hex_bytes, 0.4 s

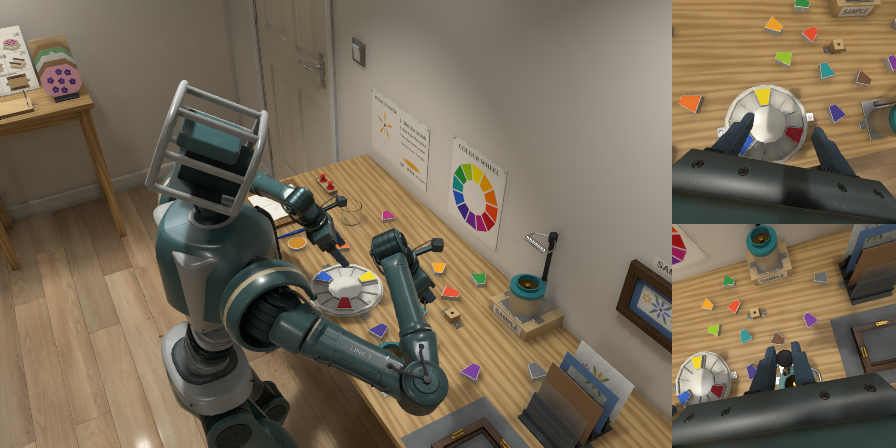R 173 1010 1068, 44 87 22, 45 1 -90, 21. L -21 1095 1329, 50 87 6, 11 0 -99, 80. Base. Camera 1265, -2 60 80, 100 4 0

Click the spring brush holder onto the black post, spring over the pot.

73A7BC7C0800800800EB780080080080080080045E800800800
